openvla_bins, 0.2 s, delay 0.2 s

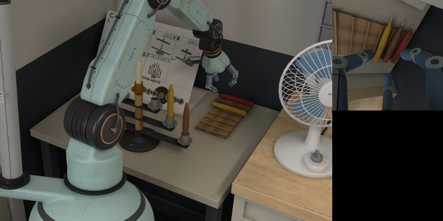R 193 -94 1814, 24 66 71, 60 -68 43, 52, tips 0 -34 146, 29 17 147, -29 17 146. Base. Camera 1039, 2 -83 -55

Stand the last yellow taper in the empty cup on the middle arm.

133 135 138 120 110 132 94 128 128 128 128 128 128 128 128 128 128 128 128
